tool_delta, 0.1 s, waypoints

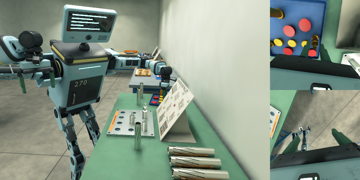R -428 225 747, 1 100 0, -69 1 -73, 110. L 247 458 1331, 0 100 1, -38 1 -93, 32. Base. Camera 542, 0 29 96, 100 -2 0

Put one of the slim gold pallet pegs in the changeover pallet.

R500500500499499499500 L500500499499499500468 B500500500
